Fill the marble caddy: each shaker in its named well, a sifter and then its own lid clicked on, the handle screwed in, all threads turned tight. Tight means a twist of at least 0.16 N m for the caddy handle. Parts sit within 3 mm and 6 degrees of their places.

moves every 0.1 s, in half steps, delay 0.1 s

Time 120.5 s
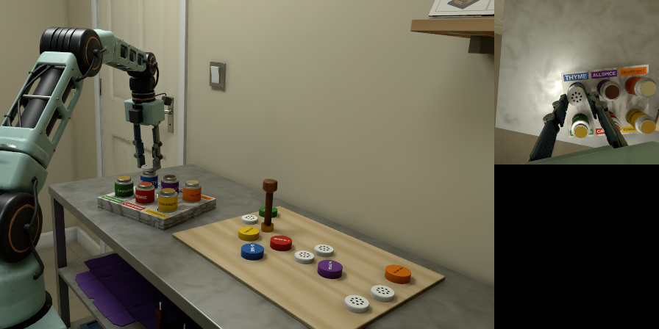C514 R433585565504599511592501460042e418505470

R500520500
R500522500
R501526497
R501532497
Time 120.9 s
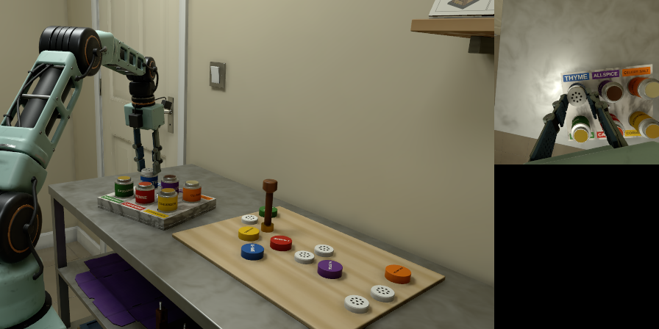C514 R433587565504599513592501460042e418505470

R499532498
hold
hold
R501516497
R501504497496500500519
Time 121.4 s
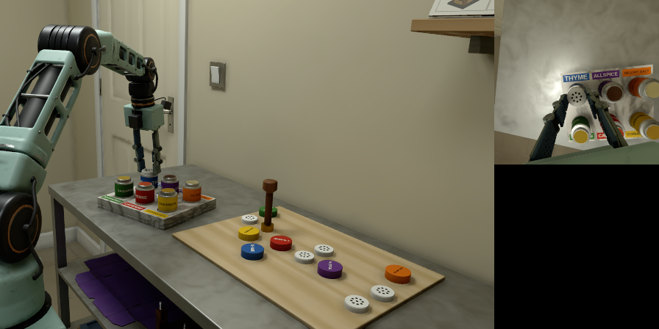C514 R433587565504599513592501460042e418505470

R499502498
hold
R500498500
hold
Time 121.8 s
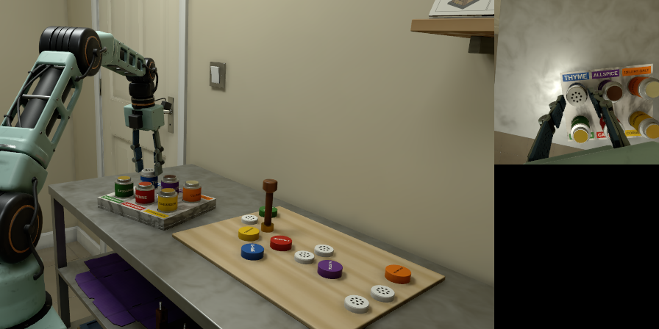C514 R433588564504599511592501460061e418505470

hold
R500496500
R505480497500502500500
R512464493500504500500
